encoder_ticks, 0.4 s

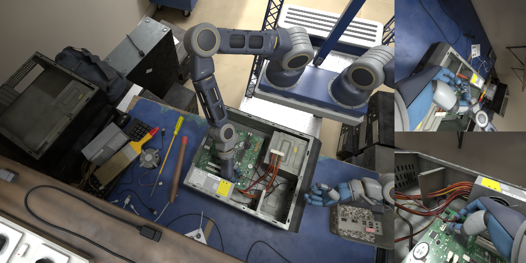R joints 64 66 51 121 -15 -10 -13, 674 -176 35, 4 57 -82, 100 -6 0, 4, tips 13 27 104, 15 49 106, 6 38 53, -8 36 47. L joints 59 56 67 118 37 23 33, 681 22 241, 4 -99 11, -49 7 87, 15, tips 14 -20 90, 14 -59 91, 5 -37 63, -8 -34 56. Torso joints 500. Camera 854 -217 959, -31 -19 -93, -36 93 -7
2777,2799,2627,3421,1883,1936,1895,4,13,27,104,15,49,106,6,38,53,-8,36,47,2721,2681,2806,3385,2471,2310,2421,15,14,-20,90,14,-59,91,5,-37,63,-8,-34,56,500

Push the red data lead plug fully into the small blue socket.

2775,2799,2626,3421,1883,1934,1895,0,12,36,102,15,40,103,6,38,53,-8,36,47,2721,2680,2806,3386,2471,2310,2421,15,14,-20,90,14,-59,92,5,-37,63,-8,-33,55,499
